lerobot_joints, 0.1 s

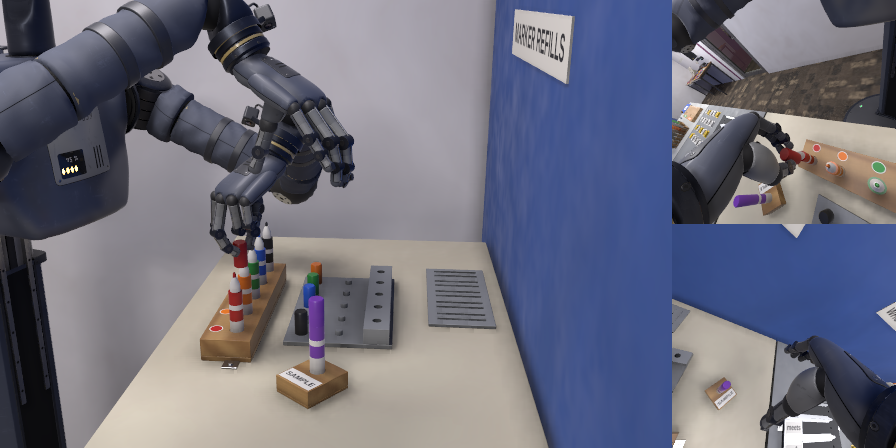R joints 97 34 -67 98 -114 98 -123, 580 -131 324, 0 0 -100, 100 0 0, 96, tips 15 -12 123, 21 106 124, 4 106 125, -13 107 122, -28 104 102. L joints 60 14 -46 100 90 -100 -40, 423 -17 171, 0 0 -100, 44 90 0, 14, tips 15 -31 124, 24 -60 125, 6 -61 125, -10 -41 59, -22 -40 54. Torso joints 702. Base. Camera 945 -867 517, -38 87 -31, 92 39 -1
{"right_j1.pos": 96.7, "right_j2.pos": 34.3, "right_j3.pos": -67.1, "right_j4.pos": 98.3, "right_j5.pos": -113.9, "right_j6.pos": 97.7, "right_j7.pos": -122.7, "right_grip.pos": 100, "right_thumb_x.pos": 15.0, "right_thumb_y.pos": -12.0, "right_thumb_z.pos": 123.1, "right_index_x.pos": 21.1, "right_index_y.pos": 105.6, "right_index_z.pos": 124.2, "right_middle_x.pos": 4.0, "right_middle_y.pos": 106.3, "right_middle_z.pos": 125.3, "right_ring_x.pos": -12.5, "right_ring_y.pos": 106.7, "right_ring_z.pos": 121.6, "right_little_x.pos": -28.1, "right_little_y.pos": 104.4, "right_little_z.pos": 102.2, "left_j1.pos": 59.6, "left_j2.pos": 14.5, "left_j3.pos": -45.8, "left_j4.pos": 100.5, "left_j5.pos": 89.7, "left_j6.pos": -99.9, "left_j7.pos": -39.7, "left_grip.pos": 14, "left_thumb_x.pos": 14.8, "left_thumb_y.pos": -31.3, "left_thumb_z.pos": 124.3, "left_index_x.pos": 24.3, "left_index_y.pos": -59.6, "left_index_z.pos": 125.3, "left_middle_x.pos": 6.5, "left_middle_y.pos": -60.7, "left_middle_z.pos": 125.2, "left_ring_x.pos": -9.8, "left_ring_y.pos": -41.3, "left_ring_z.pos": 59.2, "left_little_x.pos": -21.7, "left_little_y.pos": -40.4, "left_little_z.pos": 53.7, "t1.pos": 702.0, "forward.pos": 0.0, "left.pos": 0.0, "turn_left.pos": 0.0}

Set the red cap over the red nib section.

{"right_j1.pos": 96.7, "right_j2.pos": 34.2, "right_j3.pos": -67.2, "right_j4.pos": 98.2, "right_j5.pos": -113.9, "right_j6.pos": 97.7, "right_j7.pos": -122.6, "right_grip.pos": 100, "right_thumb_x.pos": 14.9, "right_thumb_y.pos": -12.0, "right_thumb_z.pos": 123.1, "right_index_x.pos": 21.1, "right_index_y.pos": 105.6, "right_index_z.pos": 124.3, "right_middle_x.pos": 3.9, "right_middle_y.pos": 106.3, "right_middle_z.pos": 125.3, "right_ring_x.pos": -12.6, "right_ring_y.pos": 106.7, "right_ring_z.pos": 121.6, "right_little_x.pos": -28.2, "right_little_y.pos": 104.3, "right_little_z.pos": 102.2, "left_j1.pos": 59.9, "left_j2.pos": 13.1, "left_j3.pos": -46.4, "left_j4.pos": 100.6, "left_j5.pos": 89.1, "left_j6.pos": -99.3, "left_j7.pos": -38.3, "left_grip.pos": 1, "left_thumb_x.pos": 15.7, "left_thumb_y.pos": -38.0, "left_thumb_z.pos": 122.5, "left_index_x.pos": 22.7, "left_index_y.pos": -55.3, "left_index_z.pos": 124.8, "left_middle_x.pos": 6.3, "left_middle_y.pos": -58.8, "left_middle_z.pos": 124.5, "left_ring_x.pos": -9.9, "left_ring_y.pos": -41.0, "left_ring_z.pos": 59.6, "left_little_x.pos": -21.3, "left_little_y.pos": -40.4, "left_little_z.pos": 54.0, "t1.pos": 702.0, "forward.pos": -0.1, "left.pos": 0.0, "turn_left.pos": 0.0}
